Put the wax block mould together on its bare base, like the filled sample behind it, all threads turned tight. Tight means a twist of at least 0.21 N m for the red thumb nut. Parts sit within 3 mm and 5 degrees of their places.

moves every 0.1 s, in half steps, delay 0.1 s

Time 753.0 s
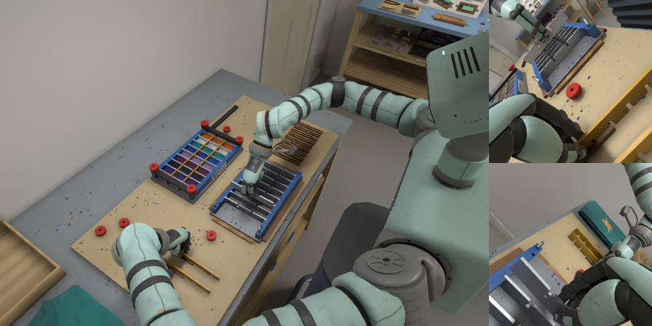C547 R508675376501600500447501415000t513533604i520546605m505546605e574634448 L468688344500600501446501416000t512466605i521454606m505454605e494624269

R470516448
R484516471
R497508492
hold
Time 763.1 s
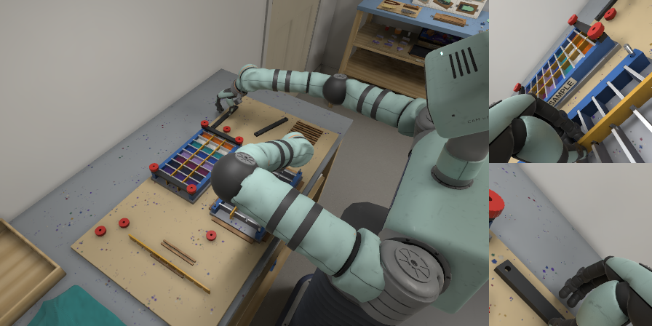C547 R490685489500600499416500554023t513521604i520557605m505557605e579632453 L518682401497600494591500459000t512466605i521456605m506454604e502606338

L502506496
hold
hold
hold
L502498498t503484494i498507498
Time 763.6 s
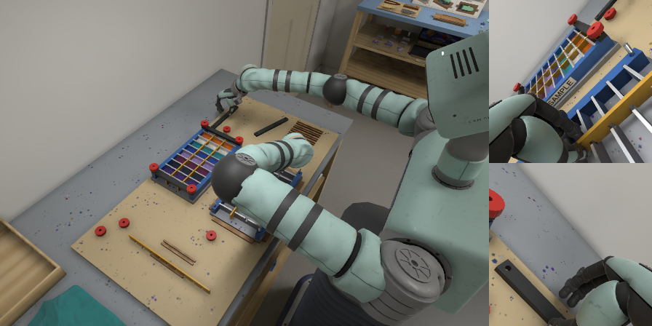C547 R490686489500600499416500554023t513521604i520557605m505557605e579632453 L518683401497600494591500459000t512466605i521456605m506454604e502606338

L502494498
L502494496500504500500
L502494496500508500500
L500496498500506500500
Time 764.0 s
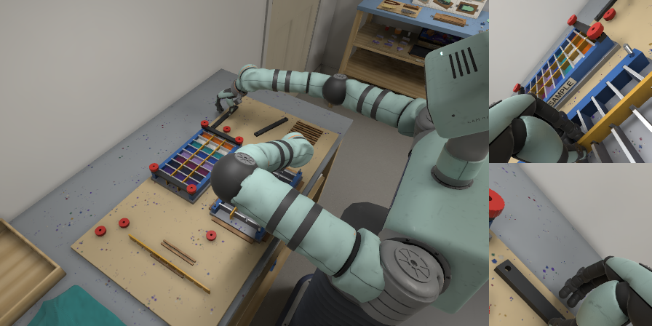C547 R490686489500600499416501554023t513521604i520557605m505557605e579632453 L518682401497600494590500456000t512467605i521456606m506454604e501606338

L500500498
L500504498
L500508498
hold
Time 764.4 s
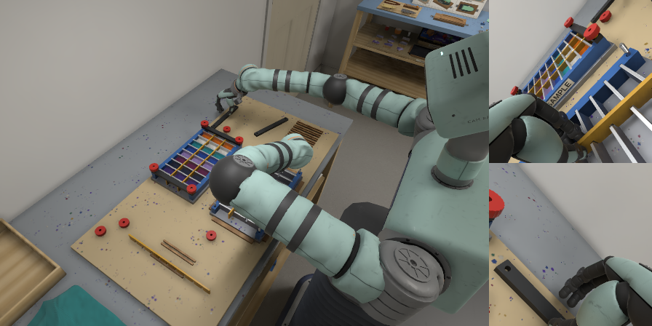C547 R490685489500600499416500554023t513521604i520557605m505557605e579632453 L518683401497600494590500456000t512467605i521456606m506454604e501607338

hold
hold
L502502496504500500500
L502508496506502498500
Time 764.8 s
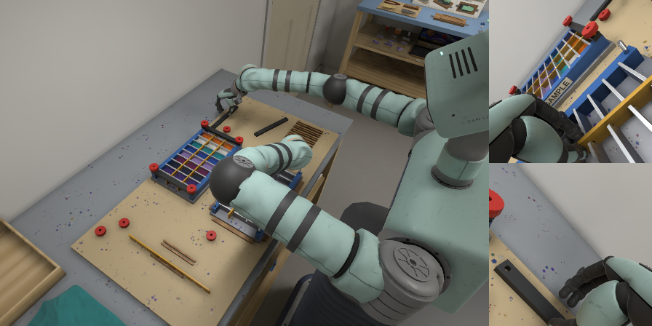C547 R490686489500600499416500554023t513521604i520557605m505557605e579632453 L518684401497600494590500456000t512467605i521456606m506454604e501608337

L500506498504500498500
L500500498502500500500
L502498498
hold
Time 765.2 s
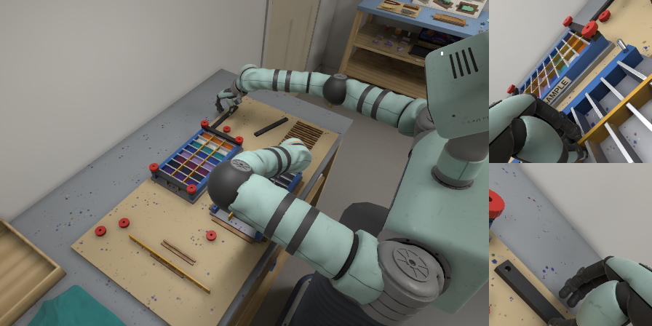C547 R490686489500600499416500554023t513521604i520557605m505557605e579632453 L518685401497600497589501455000t512467605i520456606m506454604e500609337

Lt502487496i498505498m499506498
Lt501496499i499502499m500502499
Lt500501500i500499500m500499500
Li501499500
Lt500501500i500498500m500498500
Lt501502500i500497500m500497500
